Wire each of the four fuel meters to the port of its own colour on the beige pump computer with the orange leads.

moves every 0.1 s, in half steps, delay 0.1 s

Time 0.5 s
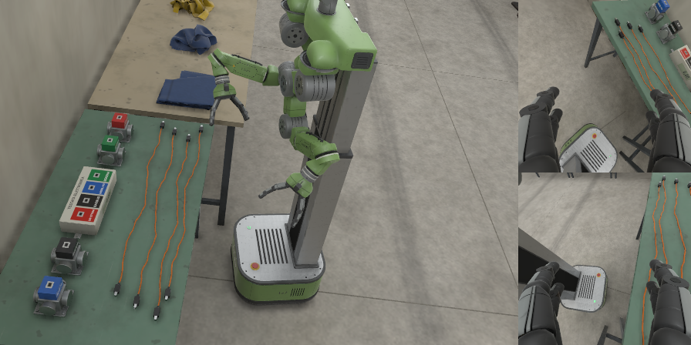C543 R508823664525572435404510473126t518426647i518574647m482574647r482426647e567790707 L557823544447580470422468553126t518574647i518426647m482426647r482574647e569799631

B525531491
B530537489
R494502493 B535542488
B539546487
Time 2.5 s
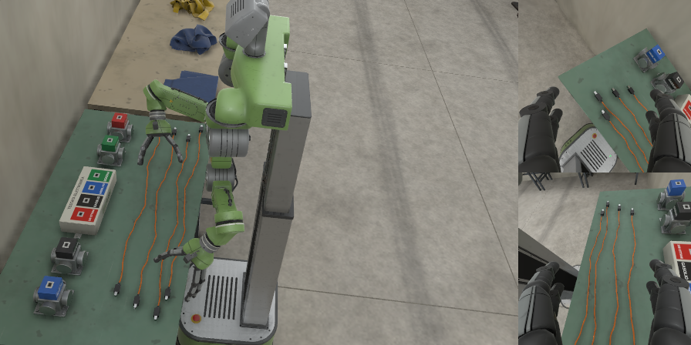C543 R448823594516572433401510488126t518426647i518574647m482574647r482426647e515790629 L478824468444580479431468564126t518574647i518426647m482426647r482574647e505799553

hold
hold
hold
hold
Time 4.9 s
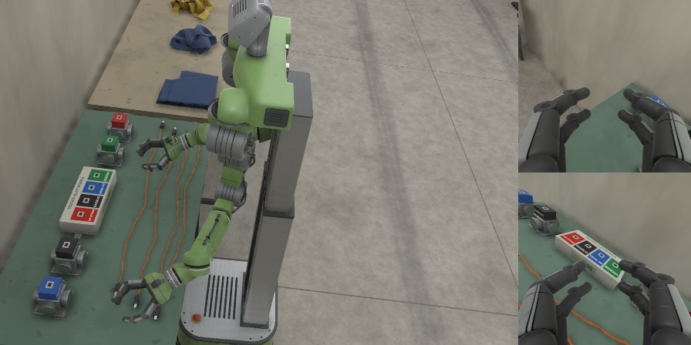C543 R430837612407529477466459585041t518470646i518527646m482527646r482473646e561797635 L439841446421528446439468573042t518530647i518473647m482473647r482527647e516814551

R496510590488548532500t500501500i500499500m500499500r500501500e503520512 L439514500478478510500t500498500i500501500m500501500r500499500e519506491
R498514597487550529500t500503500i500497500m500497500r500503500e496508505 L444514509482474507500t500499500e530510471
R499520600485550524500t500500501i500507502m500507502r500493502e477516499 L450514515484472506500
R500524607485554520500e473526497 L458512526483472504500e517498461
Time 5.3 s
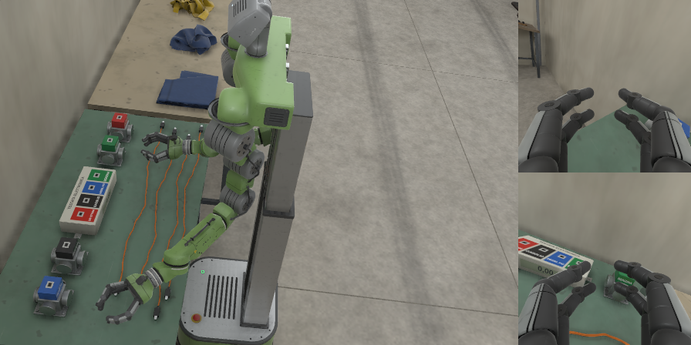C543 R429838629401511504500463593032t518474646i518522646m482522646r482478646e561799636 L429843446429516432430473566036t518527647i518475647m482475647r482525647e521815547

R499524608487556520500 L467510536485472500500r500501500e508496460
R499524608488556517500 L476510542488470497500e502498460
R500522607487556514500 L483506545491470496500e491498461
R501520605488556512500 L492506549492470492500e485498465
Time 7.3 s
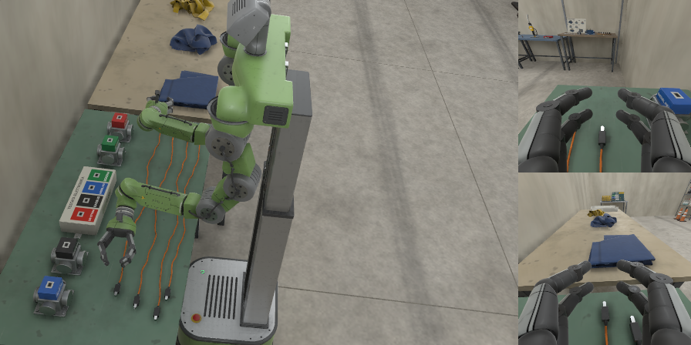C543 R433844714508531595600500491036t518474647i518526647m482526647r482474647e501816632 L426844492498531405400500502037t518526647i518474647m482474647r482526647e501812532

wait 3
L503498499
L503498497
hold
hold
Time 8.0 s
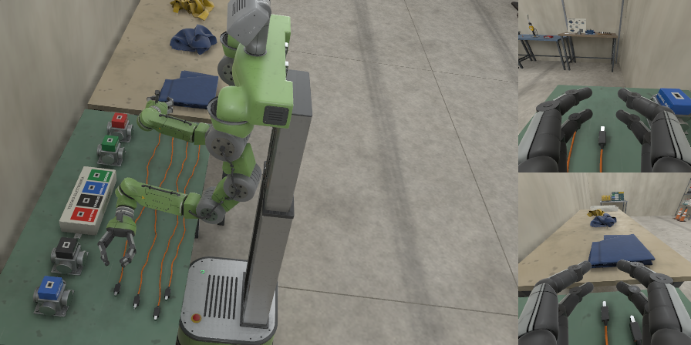C543 R433844714508531595600500491036t518474647i518526647m482526647r482474647e501816632 L427844492498531405400499502037t518526647i518474647m482474647r482526647e502812532

hold
R501504498 L502504501
R501516498e500518500 L502516501e497518501
R502532501e500536500 L503534499e497536501
R502544501e500546500 L503546499e497546501
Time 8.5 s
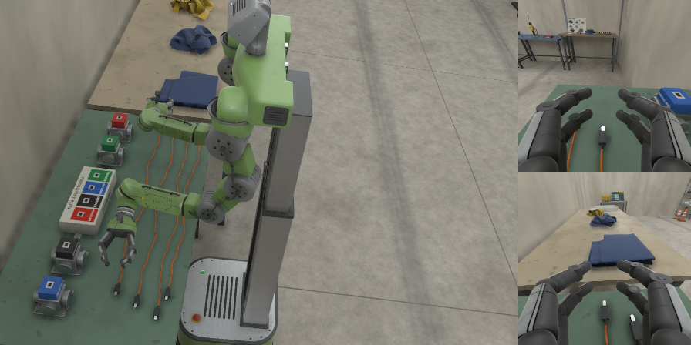C543 R432846714508531595600500491036t518474647i518526647m482526647r482474647e501817632 L427845492498531405400499502037t518526647i518474647m482474647r482526647e501813532

R502546501e500544500 L501546498e497544501
R501540498e500542500 L501540498e497542501
R503526499e500534500 L503526499e500534500
hold
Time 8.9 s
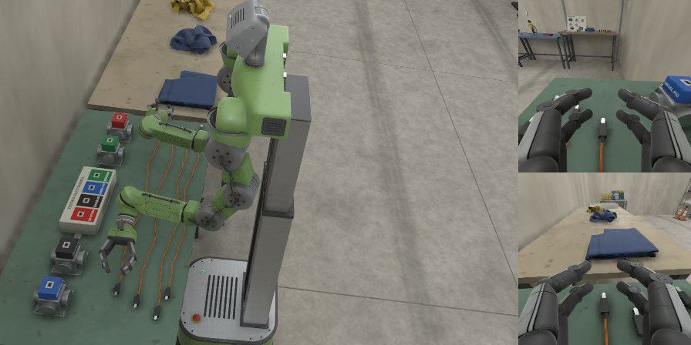C543 R432856714508531595600500491036t518474647i518526647m482526647r482474647e501828632 L427856492498531405400500502037t518526647i518474647m482474647r482526647e502824532

hold
hold
hold
hold
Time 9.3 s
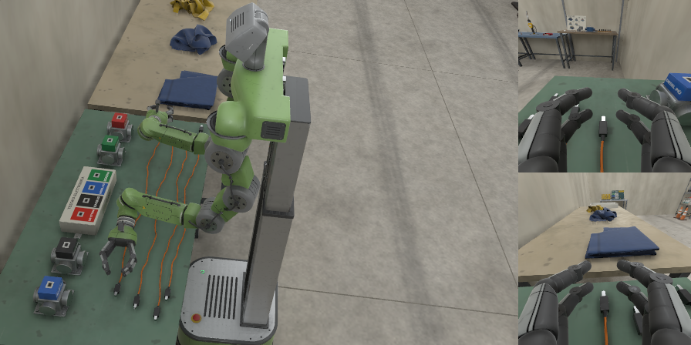C543 R433857714508531595600500491036t518474647i518526647m482526647r482474647e501829632 L427856492498531405400499502037t518526647i518474647m482474647r482526647e502825532

R499514497t500503500i500497500m500497500r500503500 L501514498
R499530497t500507498i500489497m500489497r500511497 L503528497501500498500
R498544495502502501500t500502500i500498500m500498500r500502500 L504540495
R498548495t500506499i500491498m500491498r500509498 L504544495
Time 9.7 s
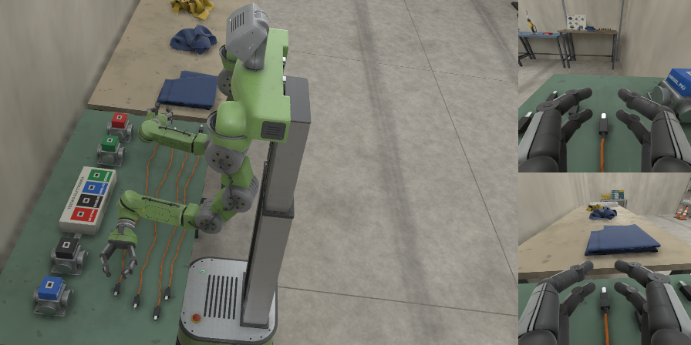C543 R432861713508531595600500491026t518478646i518520646m482520646r482480646e500829632 L427860492498531405400500502037t518526647i518474647m482474647r482526647e501825532

R500544496t500499501i500503501m500503501r500496501 L504544495500502500500
R501536498 L503540497
R501526498i500505501m500505501r500495501 L505534498
R503522499 L504526500
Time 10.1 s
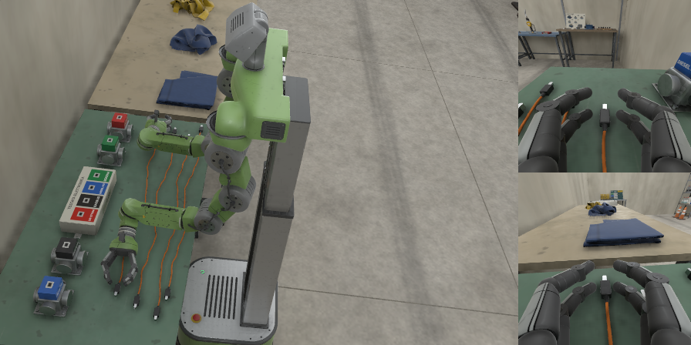C543 R432870713509530595600500490027t518478646i518521646m482521646r482478646e498829633 L427869491498530405400500503037t518526647i518474647m482474647r482526647e500827533

R501516498 L503520499502500501500
R503516499 L500518500
hold
R502502501 L503502499
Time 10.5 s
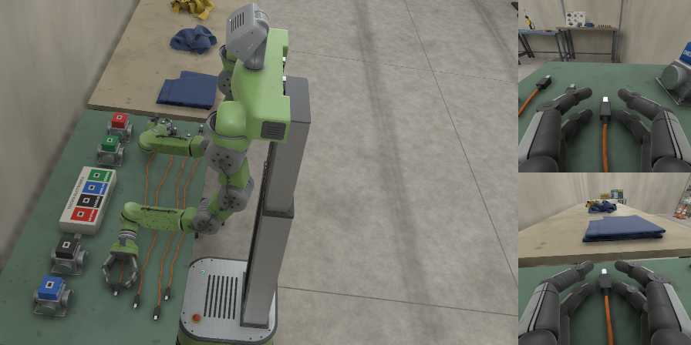C543 R432874713509530595600500490029t518478646i518523646m482523646r482477646e496829633 L427874491498531405400500503037t518526647i518474647m482474647r482526647e499827533

L503500499
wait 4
R503498499
hold
hold
hold
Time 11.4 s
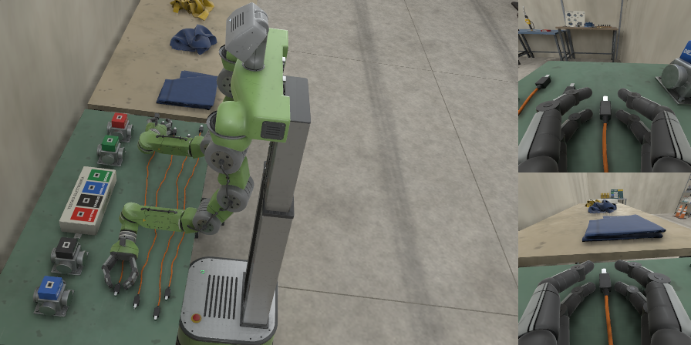C543 R432874713509530595600500490029t518478646i518523646m482523646r482477646e496829633 L427874491498531405400500503037t518526647i518474647m482474647r482526647e499827533

Lm500511501r500489501
Lm500521493r500479493
Lm500521493r500479493
Lm500520491r500480491
Lm500520491r500481491
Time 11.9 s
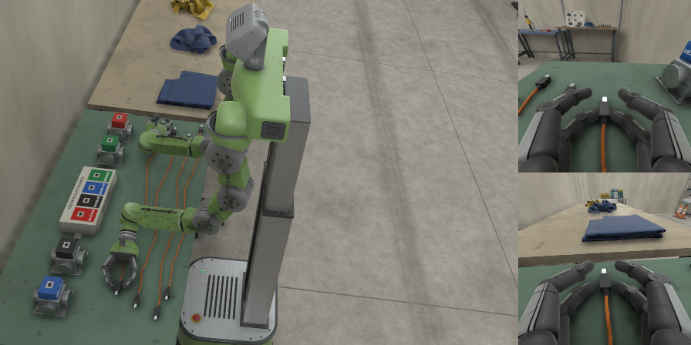C543 R432874713509530595600500490029t518478646i518523646m482523646r482477646e496829633 L427874491498531405400500503037t518526647i518474647m482485645r482515645e499827533

hold
Lm500519491r500481491
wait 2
Rm500485498r500515498
Rm500480492r500520492
Rm500480492r500520492
Rm500480491r500520491
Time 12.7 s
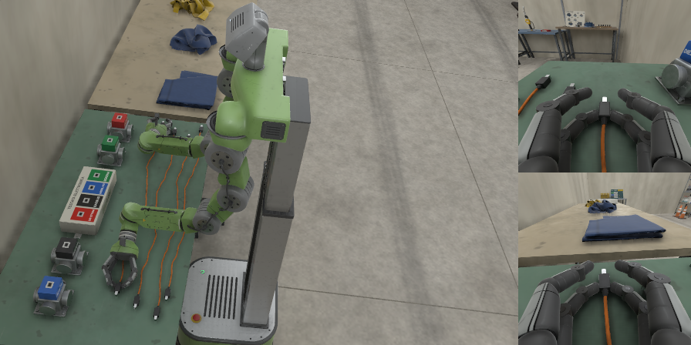C543 R432874713509530595600500490029t518478646i518523646m482514645r482485645e496829633 L427874491498531405400500503037t518526647i518474647m482486645r482514645e499827533

Rm500481491r500519491
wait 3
Rm500481491
hold
hold
R501482498 L502482501
R502464496 L502464501
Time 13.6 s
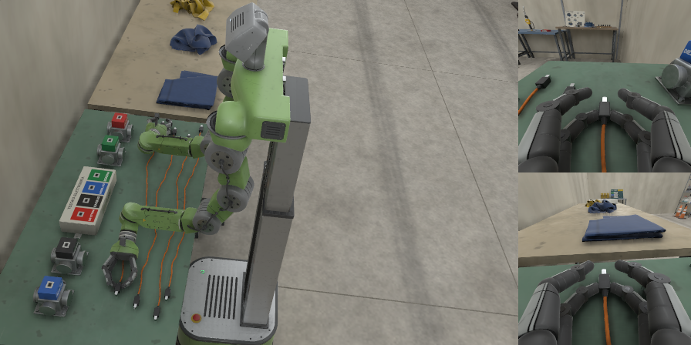C543 R432874713509530595600500490029t518477647i518523646m482514644r482486645e496829633 L427874491498531405400500503037t518526647i518474647m482486645r482514645e499827533

R501448492 L502448505
R503440488 L504442511
R501446487 L503446512
R500458489 L502458512
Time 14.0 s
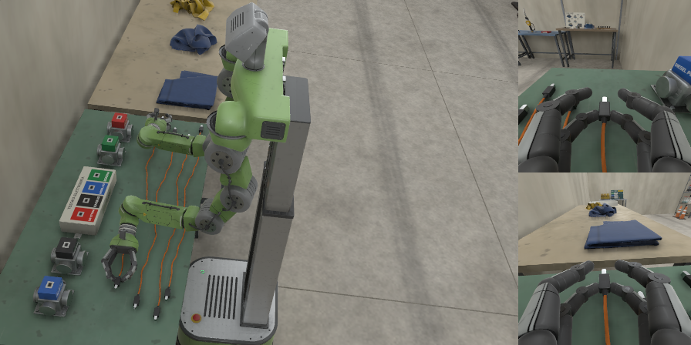C543 R432864711509531595600500491029t518477647i518523646m482514644r482486645e499829632 L428864493497531405400500503037t518526647i518474647m482486645r482514645e502826532

R499474493 L499476506
hold
hold
hold
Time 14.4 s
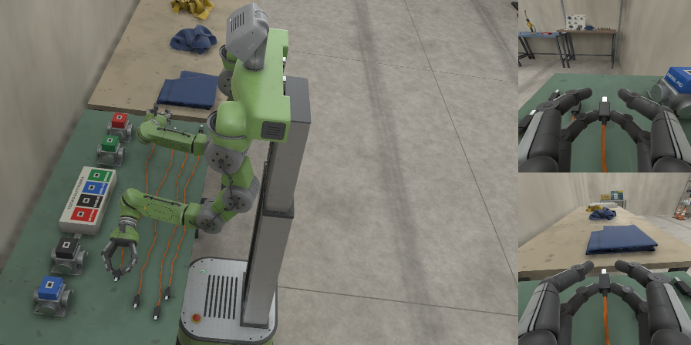C543 R432859710509531595600500491029t518477647i518523646m482514644r482486645e500829632 L428859494497531405400500503037t518526647i518474647m482486645r482514645e502825532

R499484493 L502484510
R494466484500498500500 L503464523
R489450476497492501500 L503446545502504501500
R485442470496482500500 L504438563503508499500
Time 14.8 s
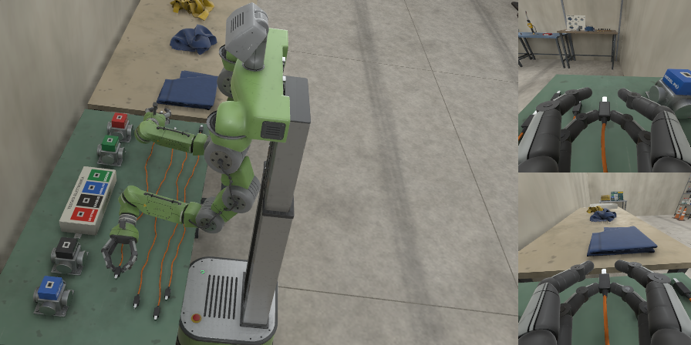C543 R431855708508530595600500491029t518477647i518523646m482514644r482486645e500828632 L427855496497531405400500503037t518526647i518474647m482486645r482514645e502824533

R483442469490476502500 L504436578509516499500
R482448471484472502500 L503442589517524501500
R482456471479474504500 L500456591523526501500
R481462472476476505500 L499470589528524501500
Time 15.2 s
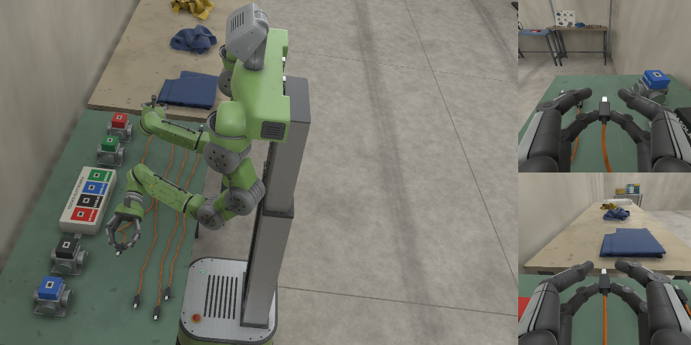C543 R426844702493538592600501507029t518477647i518523646m482514644r482486645e506827630 L427843512486538408401499514037t518526647i518474647m482486645r482514645e504821533

R482470475472480505500 L496482579532522501500
R482474477469484506500 L496490575534520502500
R482480477467488505500 L496496570536516502500
R479482478465492505500 L498498566539510501500
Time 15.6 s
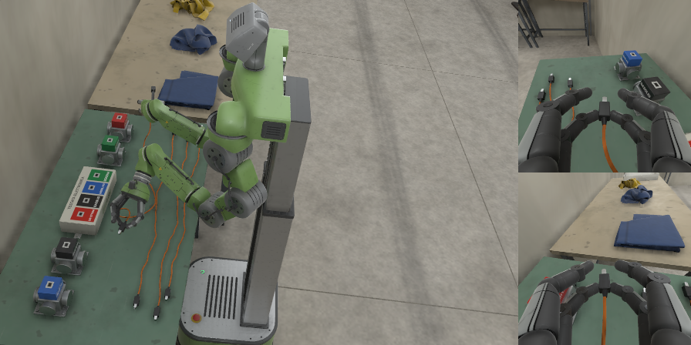C543 R422838696478554581597508521029t518477647i518523646m482514644r482486645e508825630 L426839530472556422405493530037t518526647i518474647m482486645r482514645e505818533

R479484478465496505500 L496498566539506500500
R480486476464500502500 L497500568539504500500
R480492476464500502500 L496500570539502500500
R478492475464500502500e476492509 L496500570540500498500e484492513
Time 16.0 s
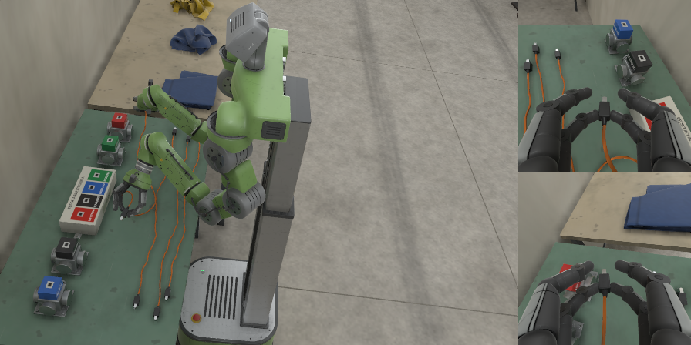C543 R417836690474574562596516521029t518477647i518523646m482514644r482486645e499822633 L425840547467577445407483531037t518526647i518474647m482486645r482514645e501817536

R478496475463498504500e481494509 L495500567540500498500e484488511
R478496475464500502500 L498502566540500498500e486496512
R476498474463500499500 L497502568542500498500e484508513
R476500474463500499500 L494502569540498498500e482512512
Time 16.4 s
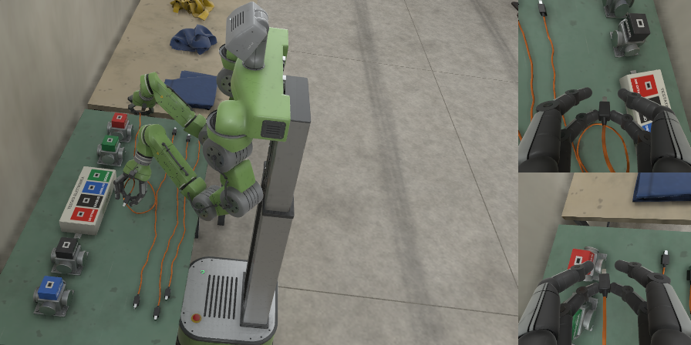C543 R412835685472586544596523517029t518477647i518523646m482514644r482486645e493819635 L423840561468588466406477526037t518526647i518474647m482486645r482514645e499816538

R479502473463502499500 L494504569539498495500
R479500473464504498500 L492504569541496491500
R478502475466504494500 L489504565540496489500
R478502475466504492500 L483504565537496485500
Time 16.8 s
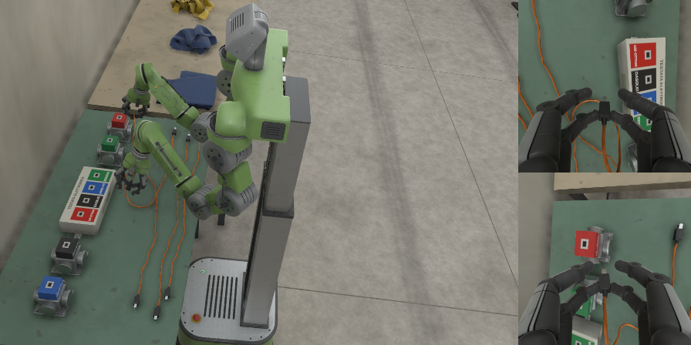C543 R407836679474594520596525509029t518477647i518523646m482514644r482486645e485815640 L422842576472596492405474517037t518526647i518474647m482486645r482514645e494818541

R477502473465504489500 L472508564536496483500
R477502473466504488500 L458510567535496480500
R475502472467504486500e460458522 L436514562532496477500
R472502468470504485500e458456521 L418516554530496476500e450494515
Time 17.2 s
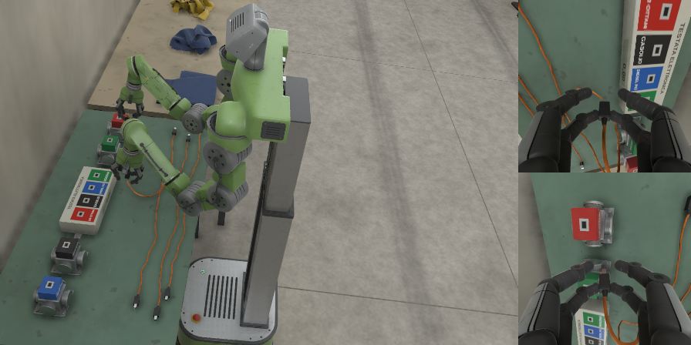C543 R401838672483598494599517500029t518477647i518523646m482514644r482486645e474807647 L415844593486597518401484507037t518526647i518474647m482486645r482514645e479819548

R469502461470502483500e455450520 L404516541523498477500e401466523
R465504455473502482500e450448515 L395516531516498478500e391454525
R459508454478502484500 L397518521508500486500
R455514457484500487500 L413522515503500493500
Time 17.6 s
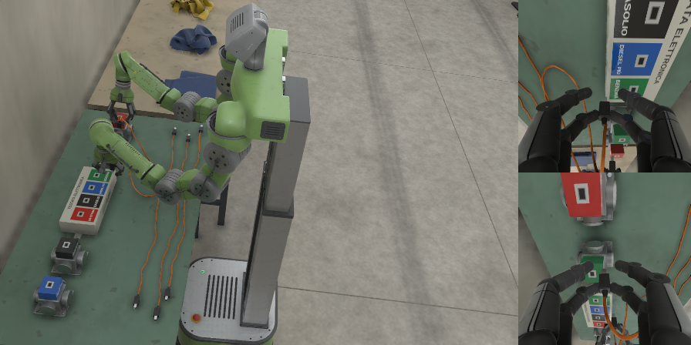C543 R395838665494597476600505496029t518477647i518523646m482514644r482486645e467799649 L397847602501595531400499505037t518526647i518474647m482486645r482514645e463813552

R463516469 L440522509
R476516485496500498500 L462520501
R492508494 L486514496
L497504497
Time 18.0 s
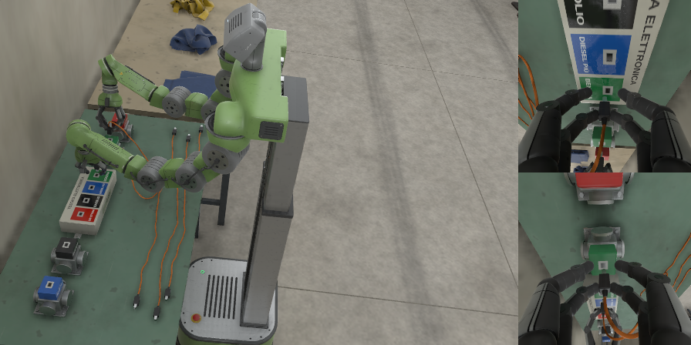C543 R387843659501595468600498496029t518477647i518523646m482514644r482486645e458796650 L382852605505594532400503505037t518526647i518474647m482486645r482514644e451804555

hold
hold
hold
hold
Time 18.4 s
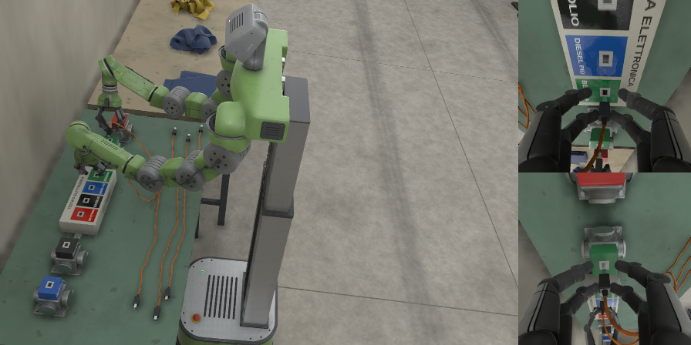C543 R387842658500595468600498496029t518477647i518523646m482514644r482486645e458796650 L382853605504595532400502505037t518526647i518474647m482486645r482514644e451804555

hold
hold
hold
R503506497503500499500 L506504496497500501500
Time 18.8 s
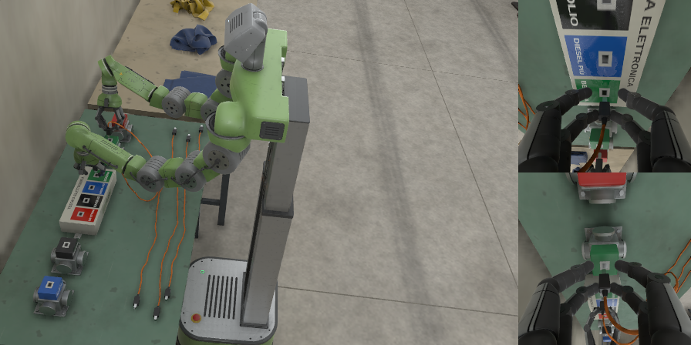C543 R387842658500595468600498496029t518477647i518523646m482514644r482486645e458796650 L382853605504595532400502505037t518526647i518474647m482486645r482514644e451804555

R504514495 L506510496493498501500
R504516495 L503512497
R503514497 L503512499
R503512499 L502512496
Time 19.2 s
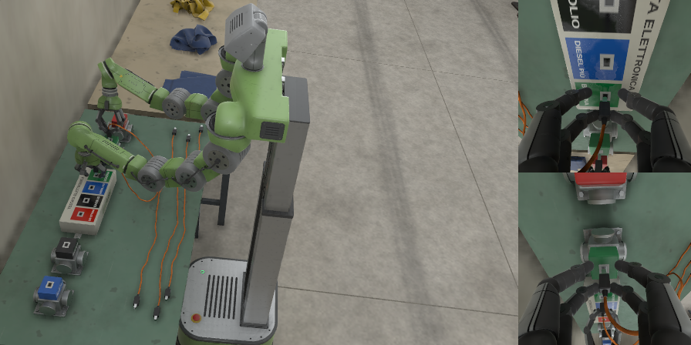C543 R387846658501595469600498496029t518477647i518523646m482514644r482486645e458798650 L383856604503596529400502504037t518526647i518474647m482486645r482514644e452804555

R503510499 L503510497
R502510496 L502510496
R502512496 L503512499
R502516496 L501514498
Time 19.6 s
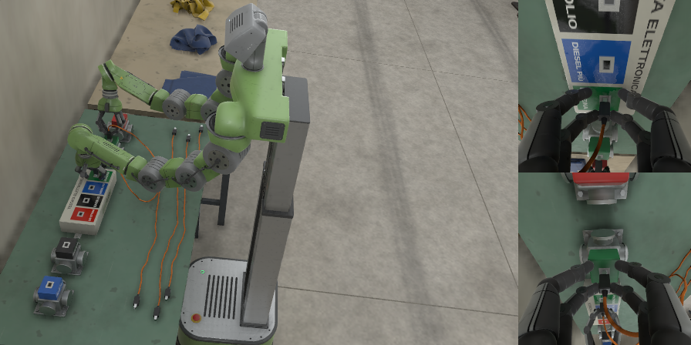C543 R387848658501595469600498496029t518477647i518523646m482514644r482486644e458799650 L382858604503596530400502504037t518526647i518474647m482486645r482514644e452805555

R501518498 L503518499
R501514498 L501516498
hold
hold
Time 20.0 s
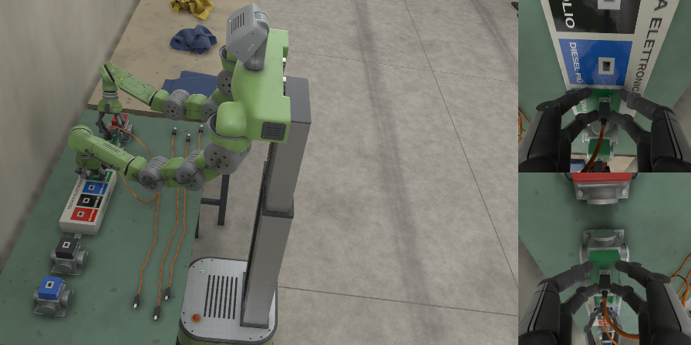C543 R387849658500595469600498496029t518477647i518523646m482514643r482486644e458800650 L382859605503595530400501504037t518526647i518474647m482486644r482514644e451805555

hold
R503506497t500505500i500495500m500506503r500495502 L503504499t500495500i500506500m500495502r500506503
R504500495 L504498500
R504494495t500505500i500495500r500495502 L506492501t500495500i500506499m500496502
R503484497t500505500i500495500 L504482500t500495500i500506500r500502501
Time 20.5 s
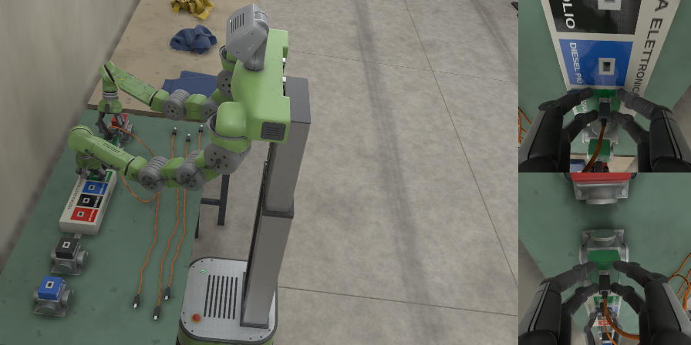C543 R387849658501595469600498496022t518481647i518519647m482517645r482483645e458800650 L383859605503595530400502504029t518522647i518478647m482483645r482517646e452805555

R506480496501500503500t500505500i500495500 L505478498499502502500t500495500i500505500
R506478496t500505500i500495500 L506480496t500495500i500505500
R503482497501500503500t500504500i500495500 L503482497501500503500t500495500i500505500m500499500
R501486498t500504499i500494498m500494499r500506499 L501486498501500503500t500495500i500505500
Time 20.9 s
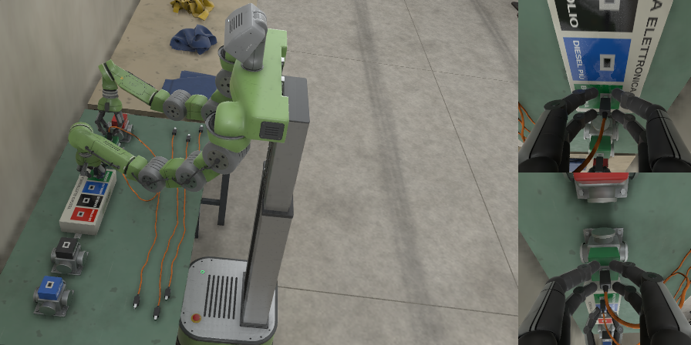C543 R387846657500595470600499496011t518487647i518514647m482519646r482480646e459799649 L383856605503596529400501504017t518516647i518484647m482481646r482519647e452805555

R501490498499500502500t500515492i500478488m500476490r500524490 L501490498t500495500i500505500
R503492499t500501500i500499500m500497500r500503500 L501492498t500491496i500513494m500515495r500485495
Rt500497502i500504503m500501503r500499503 Lt500498500i500502500m500502500r500497500
Rt500506497i500490496m500491497r500509497 Lt500501501m500503501r500497501
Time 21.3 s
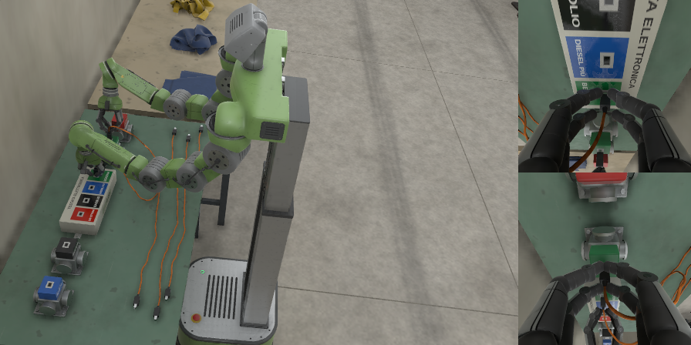C543 R387844658499595469600500496000t518492645i518507644m482511644r482489644e459799649 L383854605502596529400500504000t518508645i518494644m482487644r482513645e452805555

Rt500521488i500471482m500470483r500530483 Lm500500502r500499502
Rt500525485i500465476m500465477r500534478 Lm500503501
Rt500520489i500472482m500472483r500528483 Lt500499499i500502499r500497499
R501496498t500517491i500476485m500475486r500525486 Lt500501500i500499500m500503500r500498500
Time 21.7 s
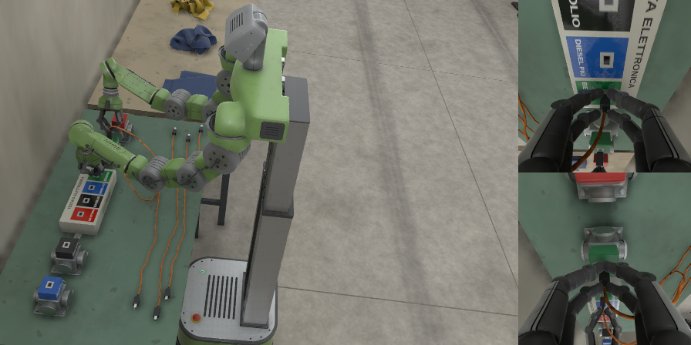C543 R387844658499595469600500496000t518495644i518504644m482508644r482491644e459799649 L383854605502596529400500504004t518510647i518490647m482488647r482511647e452805555

Rt500515492i500479488m500479488r500522488 Lt500501500i500499500
Rt500513493i500481490m500481490r500519490
Rt500512495i500483492m500483492r500517492
Rt500511495i500485492m500485493r500515493
Rt500510496i500486493m500486494r500514494 L503498497
Rt500496501i500505502m500502502r500499502
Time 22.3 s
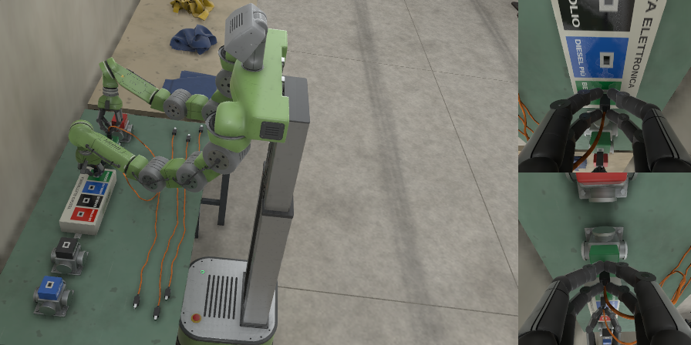C543 R387844658499595469600500496000t518494645i518505645m482509645r482491645e459799649 L383854605502596529400500504005t518510646i518490646m482490647r482510647e452805555

Rm500502503r500499503
L503498497
hold
Rm500499500r500501500
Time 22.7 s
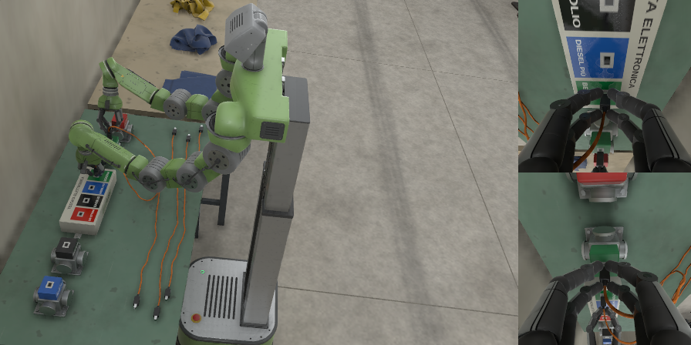C543 R387844658499595469600500496003t518490646i518509646m482511647r482489648e459798649 L383854605502596529400500504005t518510646i518490646m482490647r482510647e452805555

R503502497m500499499r500501499 L501502498
R503506497 L503508499r500499499
R502512496 L503514497
R501518498 L503520497t500499500
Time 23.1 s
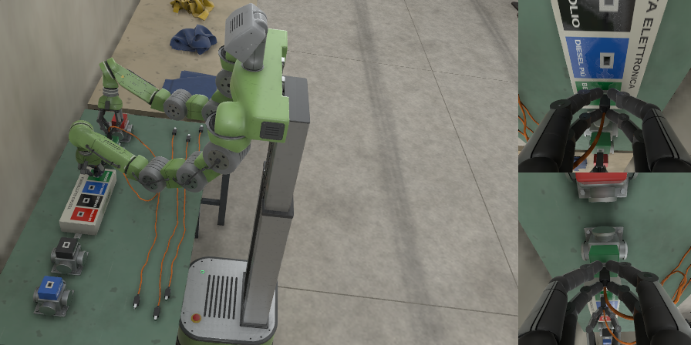C543 R387845657498595469600500496003t518490646i518509646m482511647r482490647e459799649 L383854605501596530400500504005t518510646i518490646m482490647r482510646e452805555

R501526498 L503526499m500501500r500500501
R501532498m500498500 L502532501
R501534498 L500536500r500503503
R499532497 L500538500m500503499r500504504
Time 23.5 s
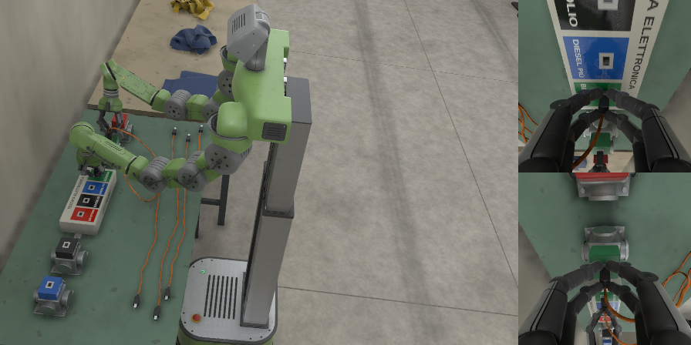C543 R387846657497595469600501496003t518490646i518509646m482511646r482490646e459800650 L383855605500595531400499505004t518510646i518490646m482488647r482507644e452805555

R498534499 L502538496m500504499r500505504
R499532502m500497501 L502532494r500505504
R501532503 L503530493m500504500r500505505
Rm500496501 L503530493r500506505
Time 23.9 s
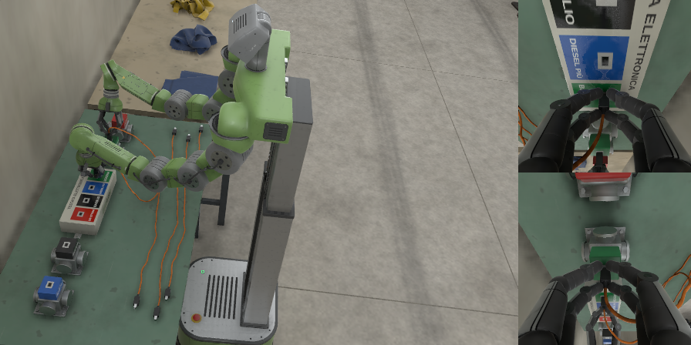C543 R387847657497595468600501496003t518490646i518509646m482512646r482490646e458800650 L382856605500595531400499505004t518510646i518490646m482489646r482508644e452805555

Lr500506505
Rm500495501 Lm500504499r500507505
Rm500495502r500500502 Lm500504499
R502522501t500493500i500507500m500502502r500493502 L505520493t500506500i500494500m500498499r500514505
R503502499t500487500i500513500m500510502r500485501 L507500494t500512500i500489500m500490499r500522505
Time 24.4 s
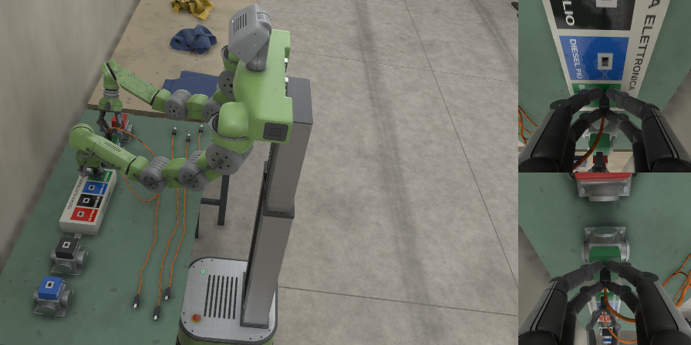C543 R387847657497595468600501496003t518490646i518509646m482512646r482490646e458800650 L382856605500595532400499504004t518510646i518490646m482489647r482508645e452805555

R503488508t500485500i500515500m500517502r500479501 L504486485t500515500i500485500m500483499r500529504
R502478520m500519501r500484500 L502476470m500486500r500523501
R519466532504500506500m500508499r500495499 L518462453498500504500r500503498
R547462538504500515500r500502499 L548456438498500510500r500493497
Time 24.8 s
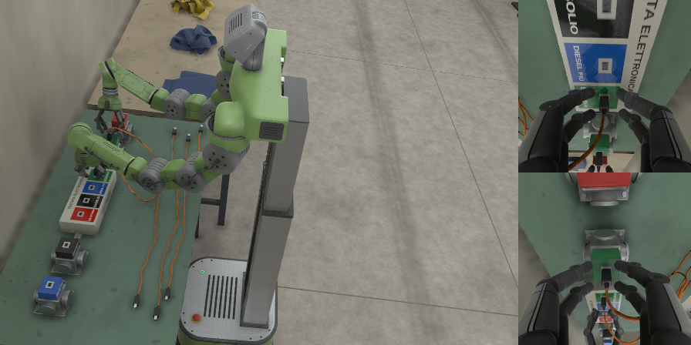C543 R386845660499595469600500496032t518475646i518524647m482525648r482472647e459798650 L382854602502595530400500504032t518524646i518477646m482476646r482534649e453806554

R565464530512500523500m500498499 L576452435494500519500
R572472516522498525500 L596452439487502529500
R565480506531496524500 L599458442481504535500r500498500
R555488504536496522500 L588466442473504536500
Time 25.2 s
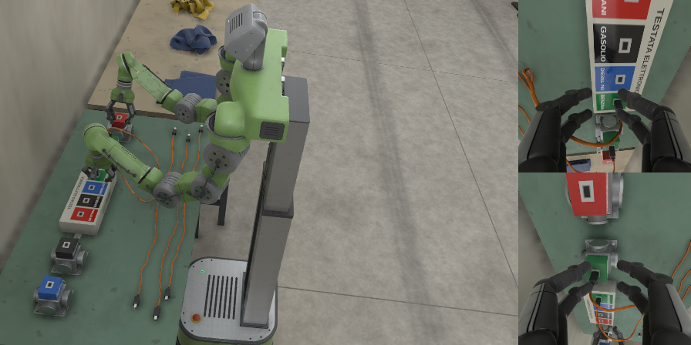C543 R399838667483596480598517498036t518474646i518526647m482526647r482474646e477806646 L398843588485596524402483505036t518526646i518474646m482474646r482527646e475818545

R546492505539496517500 L574476440468506534500
R539494506540494513500 L562482437465508531500
R535496509541494511500 L553486432462508527500
R536496511542494509500 L549490427457508523500
